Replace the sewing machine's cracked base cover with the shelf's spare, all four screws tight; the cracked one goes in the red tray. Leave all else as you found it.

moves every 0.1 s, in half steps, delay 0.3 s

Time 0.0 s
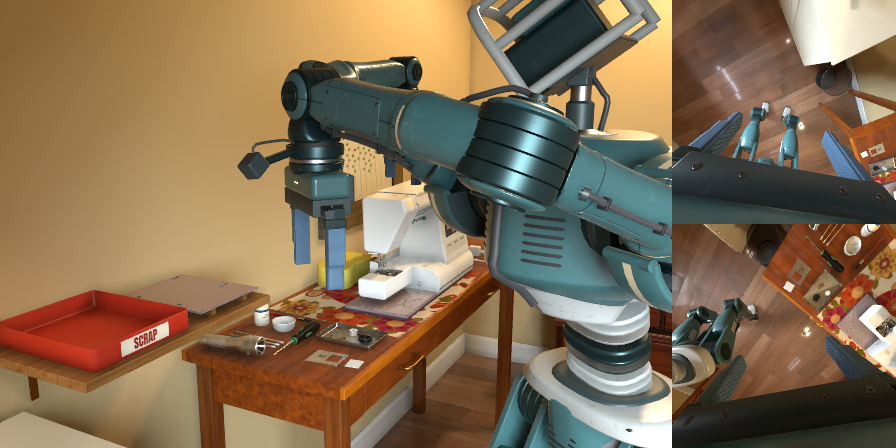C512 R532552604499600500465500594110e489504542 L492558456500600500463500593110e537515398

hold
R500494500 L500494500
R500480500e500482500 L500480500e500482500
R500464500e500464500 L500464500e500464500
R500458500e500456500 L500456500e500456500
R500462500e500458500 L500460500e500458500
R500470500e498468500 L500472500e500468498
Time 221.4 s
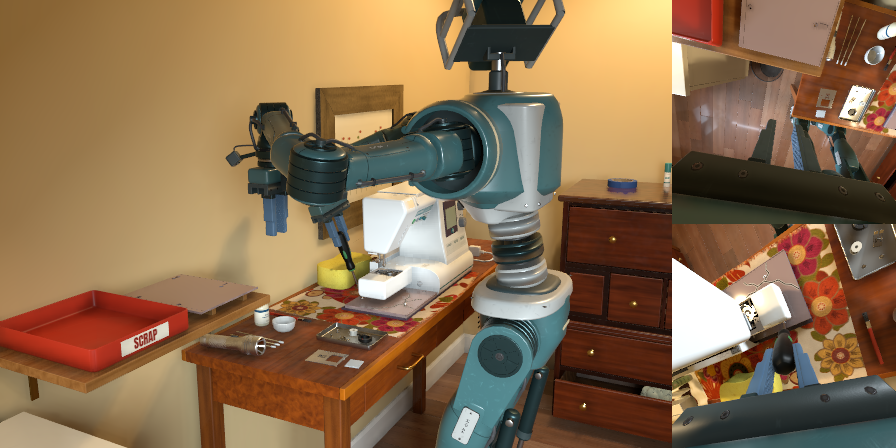C512 R500609705532595502424527441025e552534717 L468572575500600500549500587023e491533505

R498498500536604501500
R500500500536604501500
R498500500536604503500
R500500500534604503500
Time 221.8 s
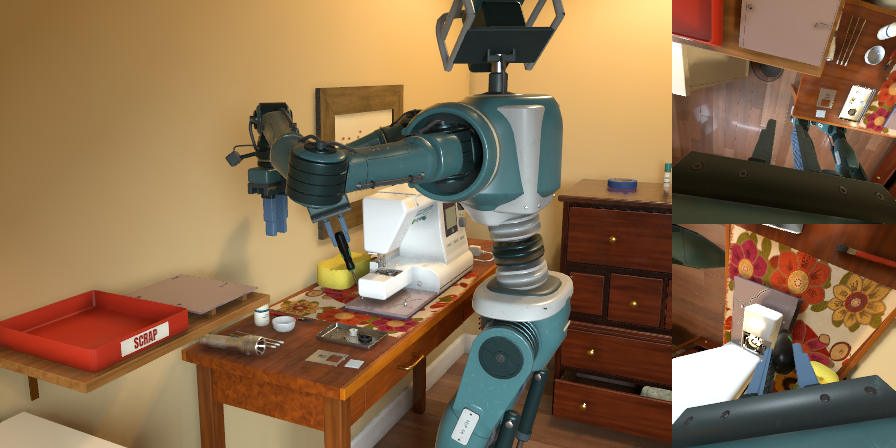C512 R500609705532595502407531519025e552532716 L468572575500600500549500587023e490534505

R500500500532598501500e498490496
R500504500520562500500
R500506500
R502506500
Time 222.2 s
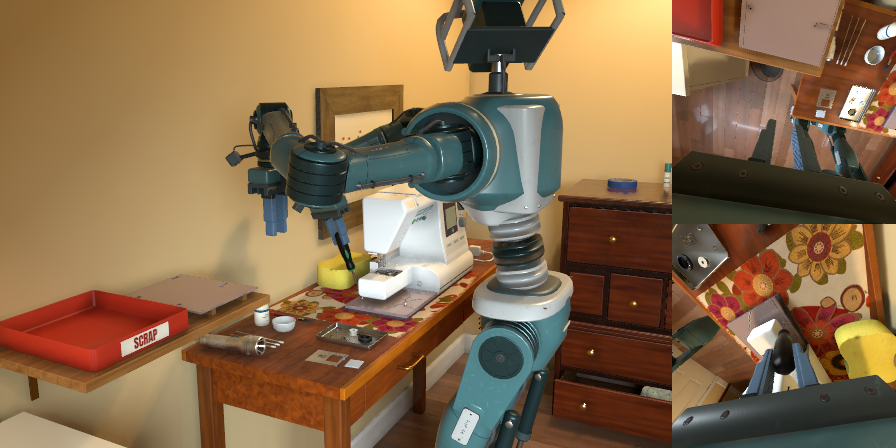C512 R500609705532595502449516584025e551531716 L468572575500600500549500587023e490534505

hold
hold
R500504500486456499500
R500504500470412499500
R500504500464396499500
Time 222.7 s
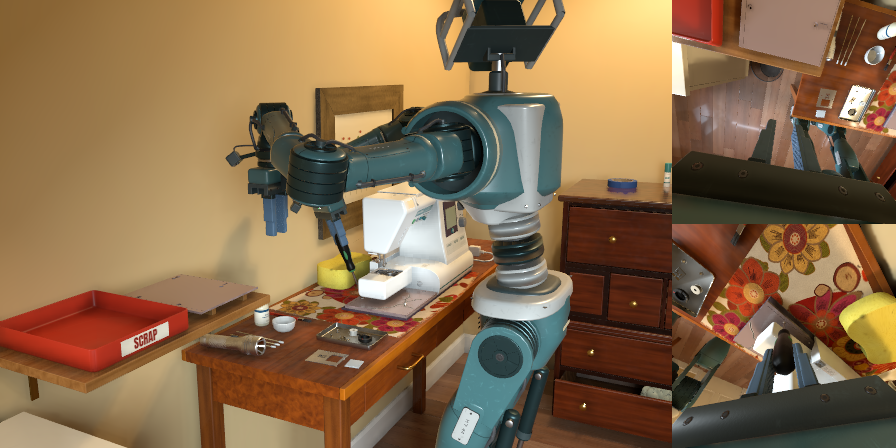C512 R499610705532595502457513589025e551531715 L468572575500600500549500587023e490533505

R500504500464396499500
R502504500464396499500
R502504500464394499500
R502504500464394499500
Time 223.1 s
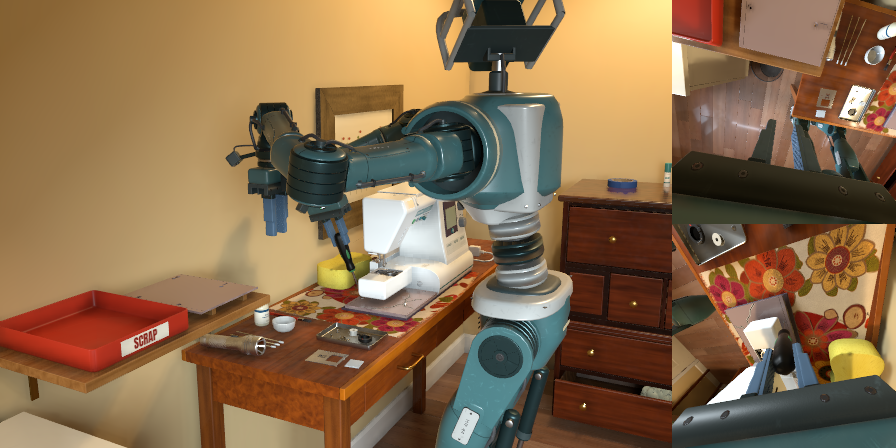C512 R499610705532595502415528545025e551532716 L468572575500600500549500587023e490533505

R502504502464394499500
R500504502464394499500
R500504502464394499500
R500504502464396499500e506500503
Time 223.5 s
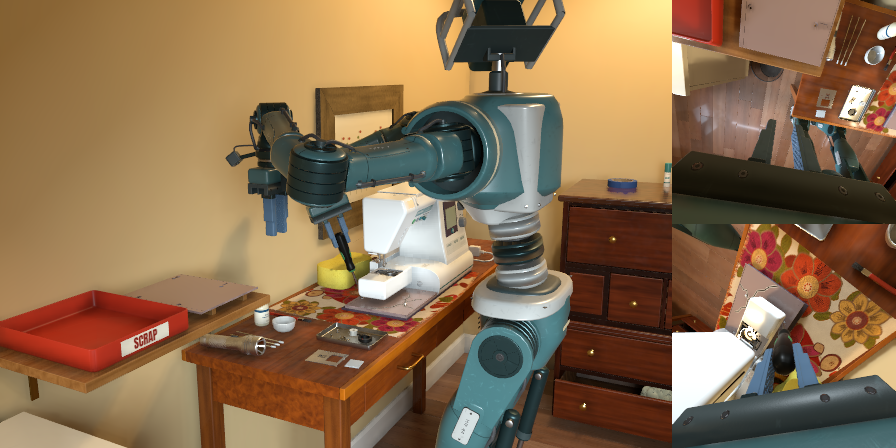C512 R500609705532595502412531464025e552534716 L468572575500600500549500587023e491533505

R500504502464396499500
R500504502464394499500
R500504502464394499500
R500504502464396499500
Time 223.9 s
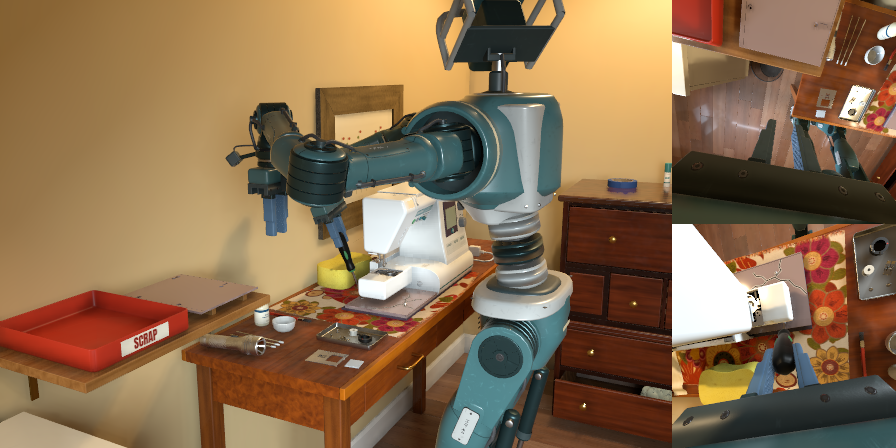C512 R500609706532595502466514407025e552535716 L468572575500600500549500587023e490533505

R500504502464396499500
R500504502462394499500
R500504502462394499500
R498504502464396499500
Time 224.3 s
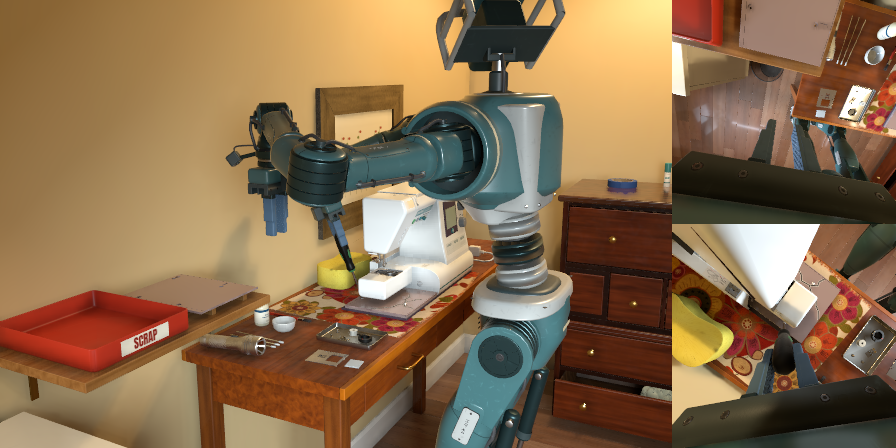C512 R500609706532595502542488410025e552536717 L468572575500600500549500587023e490533505

R498504502464396499500
R498504500464396499500
R500504500464396499500
R500504500464396499500
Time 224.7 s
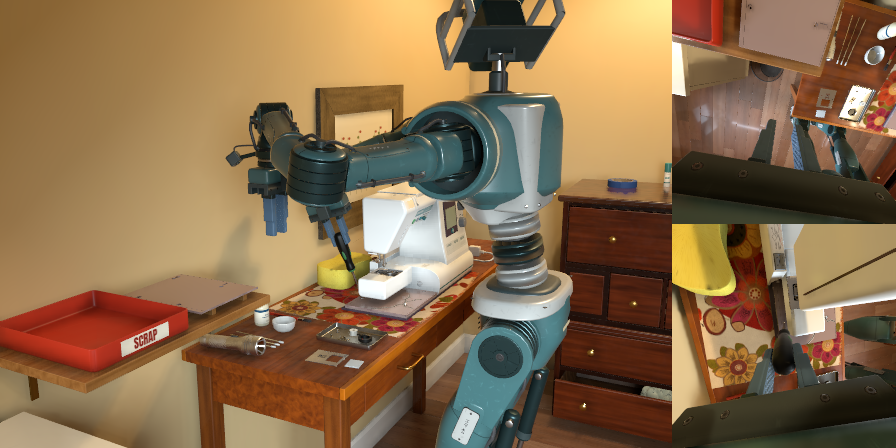C512 R499609706532595502593468482025e553538717 L468572575500600500549500587023e490533505

R498504500464396499500e500498500
R498504500464396499500
R498504500464394499500
R500504500464394499500
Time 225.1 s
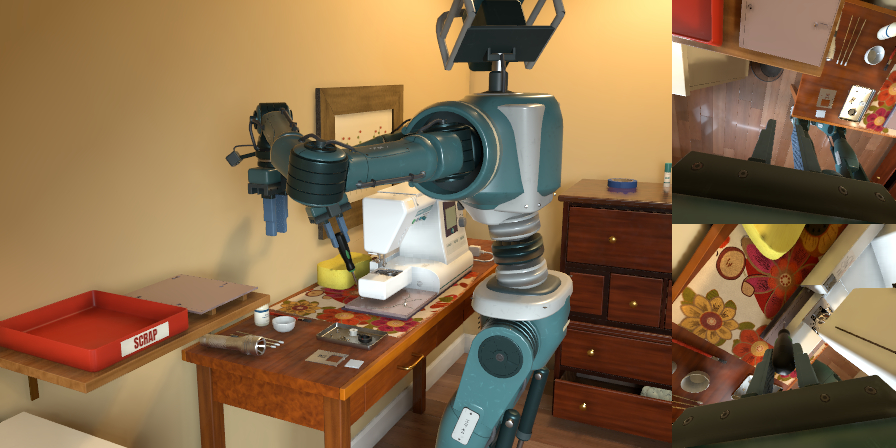C512 R499610706532595502575473560025e553538717 L468572575500600500549500587023e490533505

R500504500466404501500
R500500500478440502500
R500496500494484503500
R498496500514540503500
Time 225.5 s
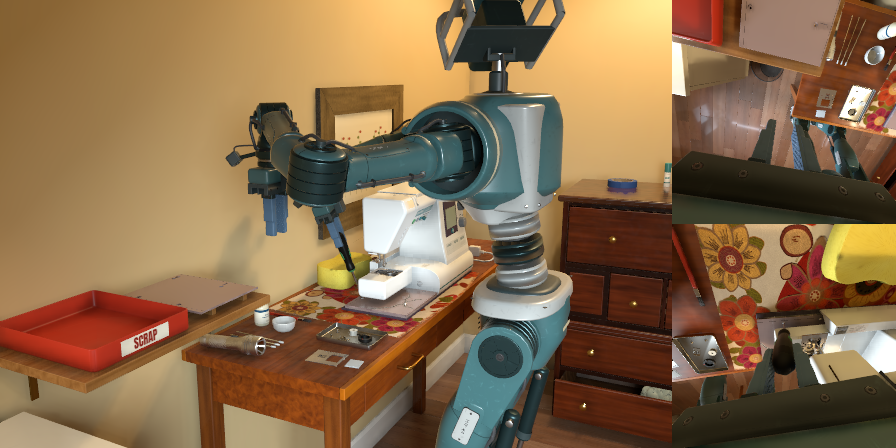C512 R499610706532595502511495599025e553539717 L468572575500600500549500587023e490533505

R498496502528582501500
R500498502534600503500
R500498500536604503500
R500500500534604503500
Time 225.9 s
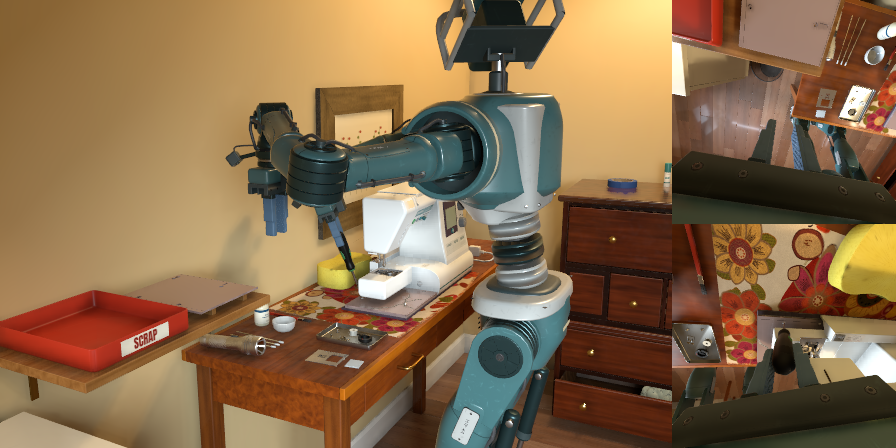C512 R499609706532595502532488594025e553539717 L468572575500600500549500587023e490533505

R500500500534604501500e498490498
R502500502534604501500
R502498500536604501500
R502498500536604503500
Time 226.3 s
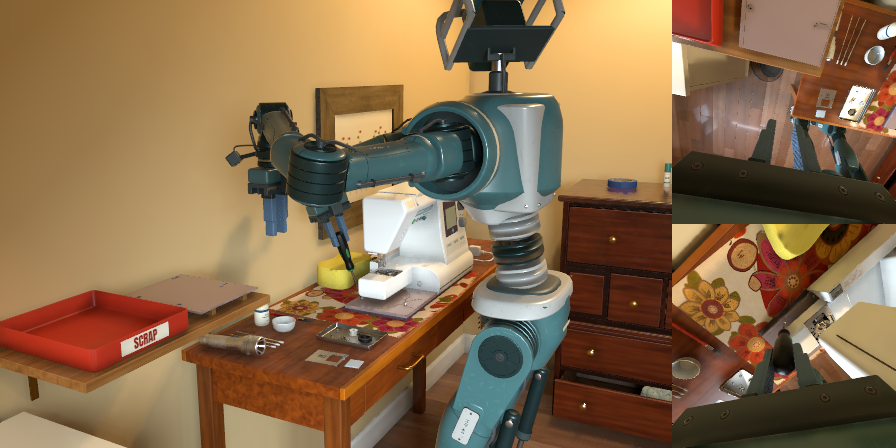C512 R499609706531595502588471538025e553538717 L468572575500600500549500587023e490533505

R502500500536604503500
R502500500534604503500
R500500498534604503500
R500500498534604501500
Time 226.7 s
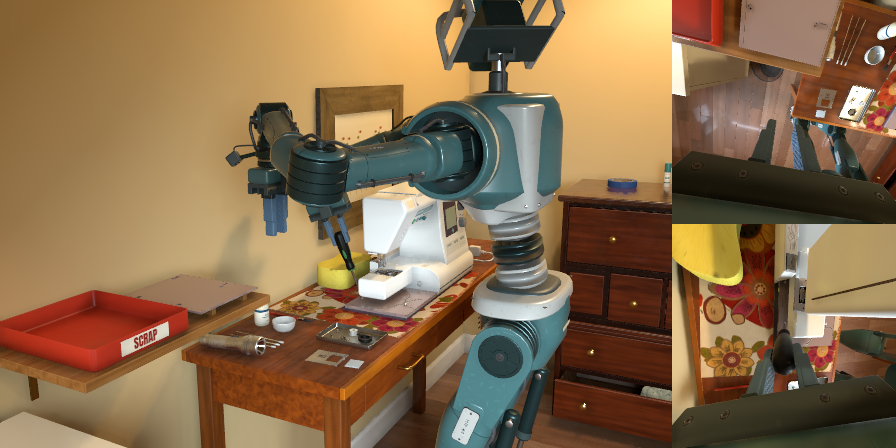C512 R500609706531595502586472458025e553537717 L468572575500600500549500587023e490533505

R500500500534604501500
R500500500536604503500
R502498500536604503500e498488500
R500498498536604503500
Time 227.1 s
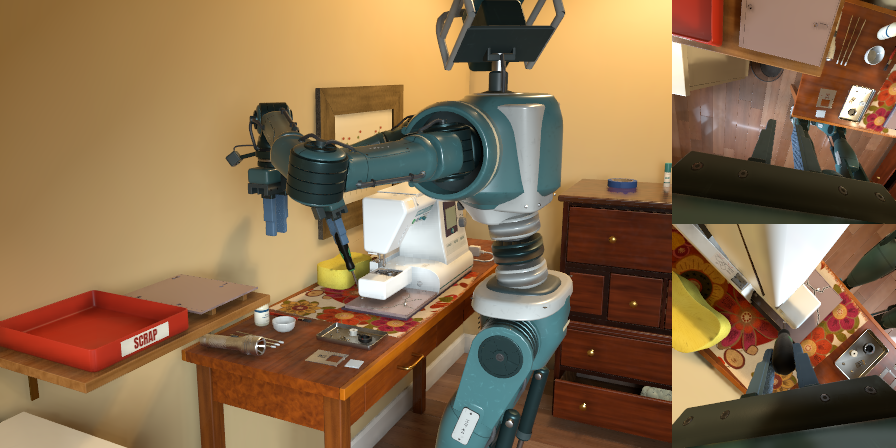C512 R500609706532595501529492405025e553536717 L468572575500600500549500587023e490533505

R500500498536604503500
R500500498534604501500
R500500500534604501500
R500500500536604501500
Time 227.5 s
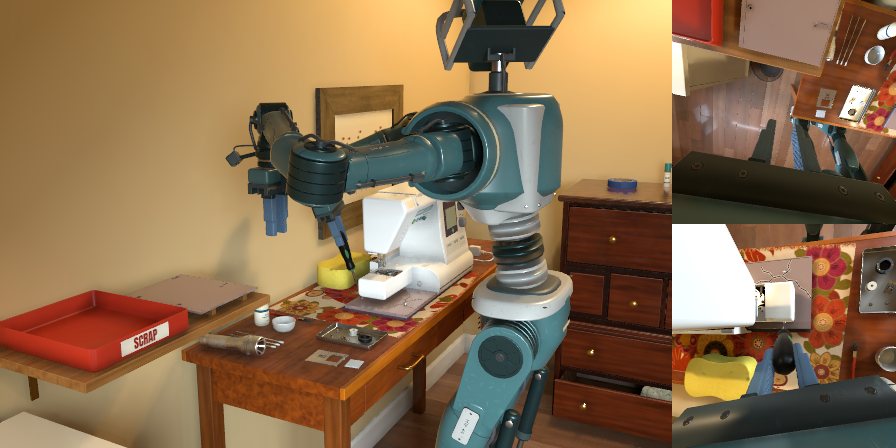C512 R500609706531595502462514409025e553534717 L468572575500600500549500587023e490533505

R498500500536604503500
R498500500536604503500e496486498
R500500500534604503500
R500500500534604503500
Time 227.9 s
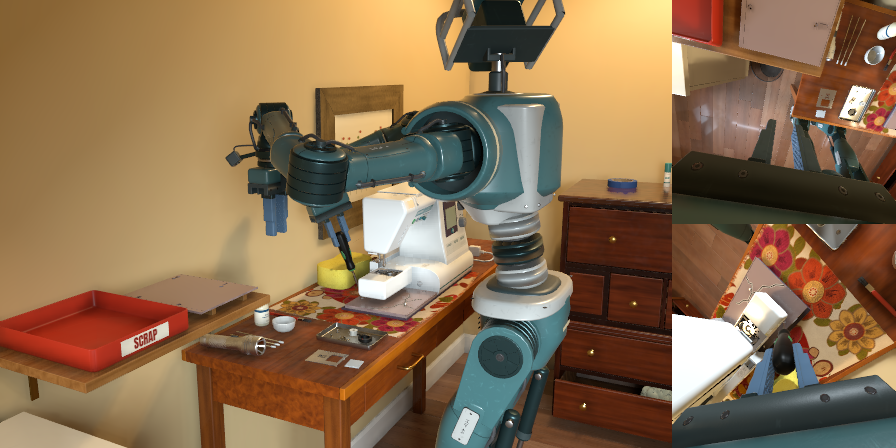C512 R500609705531595502408531478025e552533717 L468572575500600500549500587023e490533505

R498500500534604501500
R498500500536604501500
R500500500534598501500
R502502500520560502500
